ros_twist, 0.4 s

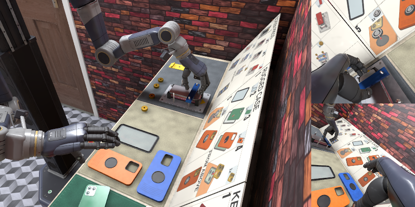R 436 -226 143, 40 36 -85, 63 56 53, 96, tips 15 -12 123, 21 106 124, 4 106 125, -13 107 122, -28 104 102. L 562 217 67, 0 -1 -100, -100 1 0, 37, tips 15 -21 125, 24 -73 125, 6 -73 126, -10 -40 63, -21 -39 58. Base. Camera 755 -508 635, -34 67 -66, 91 42 -3

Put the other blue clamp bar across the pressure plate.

right_twist: {linear: {x: 0.000, y: 0.000, z: 0.000}, angular: {x: 0.00, y: 0.00, z: 0.00}}
right_gripper: {position: 0.096}
right_thumb: {thumb_x: 0.000, thumb_y: 0.000, thumb_z: 0.000}
right_index: {index_x: 0.000, index_y: 0.000, index_z: 0.000}
right_middle: {middle_x: 0.000, middle_y: 0.000, middle_z: 0.000}
right_ring: {ring_x: 0.000, ring_y: 0.000, ring_z: 0.000}
right_little: {little_x: 0.000, little_y: 0.000, little_z: 0.000}
left_twist: {linear: {x: 0.001, y: -0.002, z: 0.050}, angular: {x: 0.00, y: 0.00, z: 0.00}}
left_gripper: {position: 0.037}
left_thumb: {thumb_x: 0.000, thumb_y: 0.000, thumb_z: 0.000}
left_index: {index_x: 0.000, index_y: 0.000, index_z: 0.000}
left_middle: {middle_x: 0.000, middle_y: 0.000, middle_z: 0.000}
left_ring: {ring_x: 0.000, ring_y: 0.000, ring_z: 0.006}
left_little: {little_x: -0.001, little_y: 0.000, little_z: 0.004}
cmd_vel: {linear: {x: 0.000, y: 0.000}, angular: {z: 0.000}}
